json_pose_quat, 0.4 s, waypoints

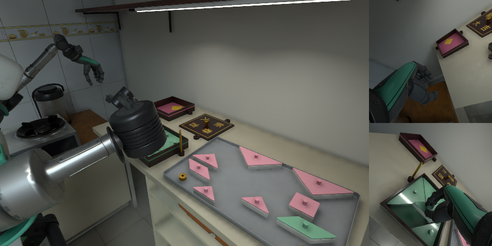R 563 47 86, 1 0 -100, 98 21 1, 6, tips 15 35 124, 23 56 126, 7 56 126, -10 42 57, -22 41 52. L 533 425 244, 1 -1 -100, -99 -16 -1, 36, tips 15 -22 125, 21 -72 126, 4 -73 125, -12 -73 122, -27 -75 109. Base. Camera 156 -640 529, 60 66 -46, 73 -68 -3
{"right": {"position": [0.563, 0.047, 0.086], "rotation": [0.004, 0.630, 0.776, 0.001], "gripper": 0.006, "thumb": [0.015, 0.035, 0.124], "index": [0.023, 0.056, 0.126], "middle": [0.007, 0.056, 0.126], "ring": [-0.010, 0.042, 0.057], "little": [-0.022, 0.041, 0.052]}, "left": {"position": [0.533, 0.425, 0.244], "rotation": [0.000, -0.763, 0.646, -0.005], "gripper": 0.036, "thumb": [0.015, -0.022, 0.125], "index": [0.021, -0.072, 0.126], "middle": [0.004, -0.073, 0.125], "ring": [-0.012, -0.073, 0.122], "little": [-0.027, -0.075, 0.109]}, "base": [0.000, 0.000, 0.000]}

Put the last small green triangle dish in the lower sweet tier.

{"right": {"position": [0.560, 0.047, 0.069], "rotation": [0.009, 0.625, 0.780, 0.007], "gripper": 0.000, "thumb": [0.015, 0.041, 0.123], "index": [0.023, 0.052, 0.124], "middle": [0.006, 0.053, 0.124], "ring": [-0.010, 0.041, 0.058], "little": [-0.021, 0.041, 0.052]}, "left": {"thumb": [0.015, -0.022, 0.124]}}
